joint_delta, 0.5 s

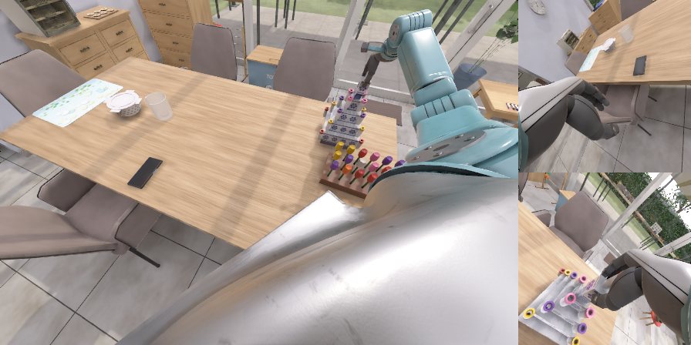R joints 27 65 11 62 37 -73 23, 413 -753 301, 1 -1 -100, 59 -81 1, 30, tips 15 24 124, 21 69 125, 4 70 125. L joints 52 93 -52 123 70 -52 32, 419 401 319, 0 0 -100, -99 10 0, 41, tips 15 -19 124, 21 -75 126, 4 -75 125. Torso joints 389. Base. Head -34 57. Camera 100 -40 672, 45 -31 -84, -57 -82 0

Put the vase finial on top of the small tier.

R498492494494490509509485t501516496i499490497m500496499 L500500500500500500500501t500500500i500499500m500499500 E500500
